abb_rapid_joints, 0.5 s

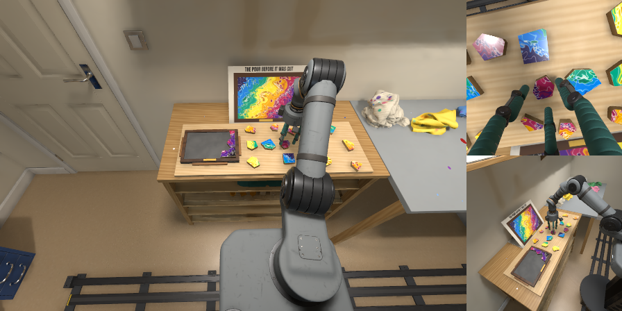R joints 7 6 52 87 -13 49 -57, 630 -116 68, -1 0 -100, -52 85 1, 59. Torso joints 810. Base. Camera 13 166 814, 58 -2 -82, -3 -100 0
MoveAbsJ [7.1,6.0,52.2,86.6,-13.0,48.7,-57.2], vmax, fine, tool0;
g_MoveTo 58.7;
Set_torso [810.2];
Set_base [0.0,0.0,0.0];

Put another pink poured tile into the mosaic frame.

MoveAbsJ [6.9,6.2,54.3,86.8,-12.3,45.8,-56.4], vmax, fine, tool0;
Set_base [0.0,-0.2,0.0];
